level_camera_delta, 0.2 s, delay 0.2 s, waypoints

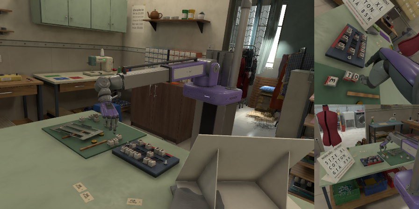R -183 420 982, 0 100 -1, 55 0 -83, 13, tips 15 25 122, 15 70 123, 7 36 86, -9 31 79, -18 32 70. Base. Camera 518, 2 27 96, 100 -8 0

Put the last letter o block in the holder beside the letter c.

R488526504501484499499t500500500i500499500m499499500r500500499l500500499 B499500500
